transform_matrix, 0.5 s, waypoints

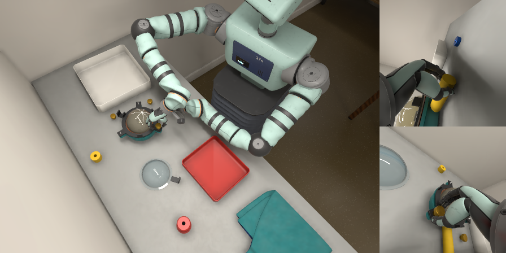R 530 -149 88, 0 1 -100, 76 -65 -1, 33, tips 13 17 104, 18 62 105, 4 62 105. L 406 -214 21, 36 -38 -85, 17 92 -34, 25, tips 15 -19 104, 20 -56 105, 6 -57 105. Base. Camera 809 275 979, -36 -32 -88, -67 74 1
right matrix: 0.648 0.762 0.002 0.530 0.762 -0.648 0.012 -0.149 0.010 -0.006 -1.000 0.088; gripper: 0.033; thumb: 0.013 0.017 0.104; index: 0.018 0.062 0.105; middle: 0.004 0.062 0.105
left matrix: -0.917 0.171 0.361 0.406 0.021 0.923 -0.384 -0.214 -0.399 -0.344 -0.850 0.021; gripper: 0.025; thumb: 0.015 -0.019 0.104; index: 0.020 -0.056 0.105; middle: 0.006 -0.057 0.105
base: 0.000 0.000 0.000

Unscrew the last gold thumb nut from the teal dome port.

right matrix: 0.671 0.742 0.001 0.529 0.742 -0.671 0.001 -0.149 0.001 0.000 -1.000 0.088; gripper: 0.027; thumb: 0.013 0.020 0.104; index: 0.018 0.059 0.105; middle: 0.004 0.057 0.105
left matrix: -0.914 0.171 0.369 0.405 0.016 0.922 -0.388 -0.214 -0.406 -0.348 -0.845 0.021; gripper: 0.011; thumb: 0.023 -0.072 0.066; index: 0.015 -0.021 0.084; middle: 0.004 -0.034 0.093
base: 0.000 0.000 0.001
